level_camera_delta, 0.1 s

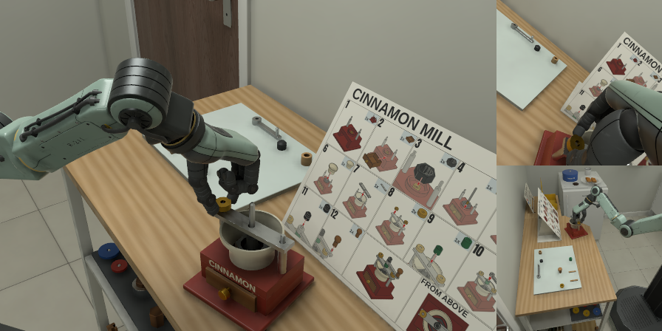R -44 520 686, 0 100 0, 81 0 58, 9, tips 17 37 149, 23 76 150, 8 54 83, -14 50 75. Base. Camera 668, 0 55 83, 100 0 0

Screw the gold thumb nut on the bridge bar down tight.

R500500500500500500491t506505498i499496499m500500499r500500500 B500500500
